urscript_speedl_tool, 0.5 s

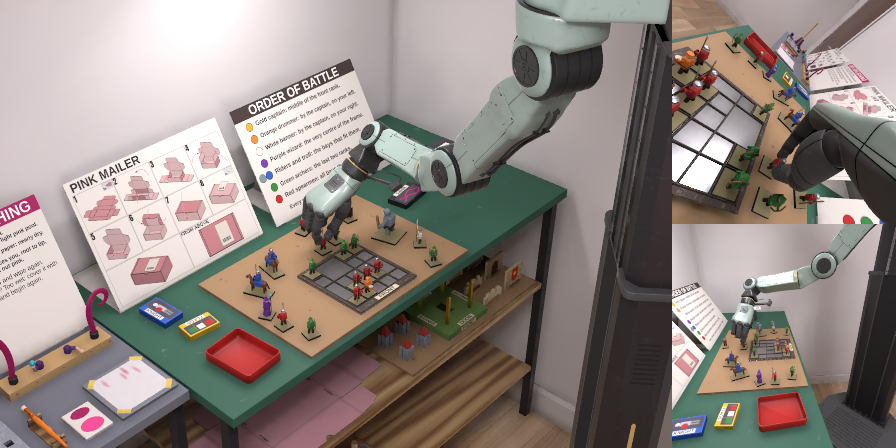R -42 1317 1943, -18 98 12, -80 -8 -60, 0, tips 19 42 148, 21 70 150, 8 53 86, -13 48 77. Base. Camera 1370, -1 55 83, 100 1 0

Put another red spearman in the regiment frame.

speedl(in_tool([-0.006, 0.004, -0.079, 0.05, -0.02, 0.25]), a=5)
rq_move(255)
set_thumb([0.000, 0.002, 0.001])
set_index([0.002, -0.003, 0.000])
set_middle([0.000, 0.000, -0.011])
set_ring([0.000, 0.001, -0.008])
set_base([0.000, 0.000, 0.000])
